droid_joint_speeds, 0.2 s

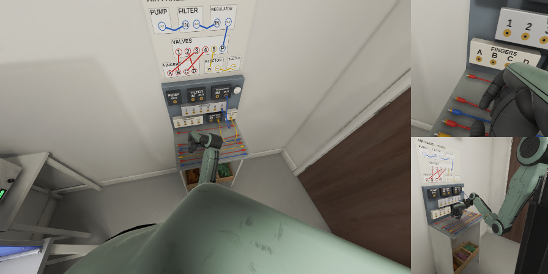R joints 76 13 103 33 -84 -3, 358 -476 897, 39 25 -89, 53 -85 0, 11, tips 22 35 129, 24 78 131, 7 52 89, -13 48 79. Torso joints 652. Base. Head -65 52. Camera 61 -68 1625, 26 -56 -79, -91 -42 0

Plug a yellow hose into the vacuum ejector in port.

[-0.06, -0.15, -0.44, 0.17, 0.38, -0.55, 0.90, 0.000, 0.000, 0.000, 0.000, 0.000, 0.000, 0.000, 0.000, 0.000, 0.000, 0.000, 0.000, 0.000, 0.000, 0.000, 0.00, 0.00, 0.00]
